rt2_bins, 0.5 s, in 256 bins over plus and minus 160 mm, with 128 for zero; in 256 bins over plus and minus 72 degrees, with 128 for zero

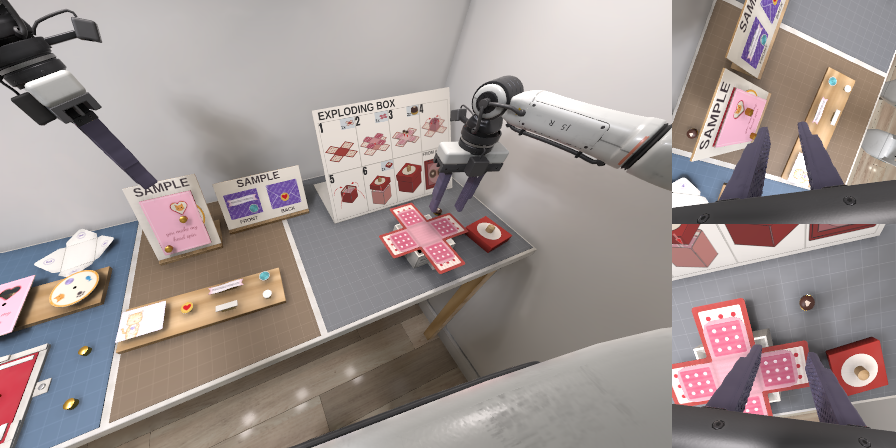R 498 -415 96, -1 1 -100, -23 -97 -1, 55. L 585 218 253, -10 -23 -97, -80 -56 21, 36. Base. Head -16 48. Camera 145 -21 524, 64 -18 -74, -28 -96 0

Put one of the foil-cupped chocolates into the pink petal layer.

0 164 103 101 128 128 108 160 111 163 121 143 129 54 184 128 128 128 128 128
